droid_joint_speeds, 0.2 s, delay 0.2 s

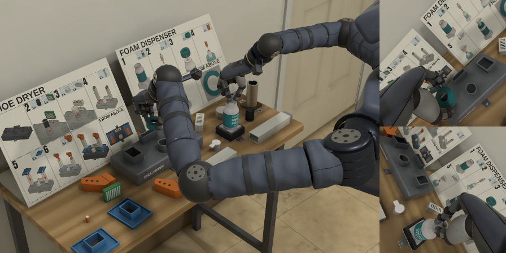R joints 78 48 -77 115 53 -75 51, 548 -150 151, 3 -6 -100, 96 28 2, 6, tips 15 33 124, 23 49 125, 6 59 126, -10 43 56, -22 42 51. L joints 74 34 -60 88 62 -75 21, 646 137 190, 0 0 -100, -90 43 0, 39, tips 15 -19 124, 24 -73 126, 6 -73 125, -10 -43 56, -22 -42 51. Torso joints 654. Camera -151 1249 1128, 43 -70 -57, -85 -52 0

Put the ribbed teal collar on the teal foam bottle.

[0.00, -0.01, 0.00, 0.00, 0.00, 0.00, 0.00, 1.00, 0.000, 0.000, 0.000, 0.000, 0.000, 0.000, 0.001, -0.002, -0.006, 0.000, 0.000, 0.000, 0.000, 0.000, 0.000, 0.14, -0.28, 0.02, 0.02, 0.13, -0.16, -0.03, 0.75, 0.000, 0.000, 0.000, 0.000, 0.000, 0.000, 0.000, 0.000, 0.000, 0.000, 0.000, 0.000, 0.000, 0.000, 0.000, 0.000]
